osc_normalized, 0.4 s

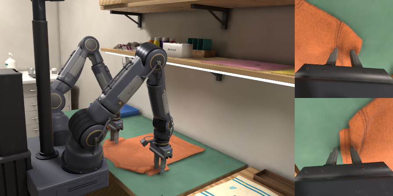R 393 -216 21, 1 4 -100, 6 100 4, 35. L 374 155 26, 0 0 -100, 1 100 0, 35. Base. Camera -308 -1040 615, 58 78 -24, 80 -59 4

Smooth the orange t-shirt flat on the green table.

[-0.003, 0.000, -0.027, 0.000, 0.000, 0.000, 0.37, 0.000, 0.001, -0.025, 0.000, 0.000, 0.000, 0.36, 0.000, 0.000, 0.000]
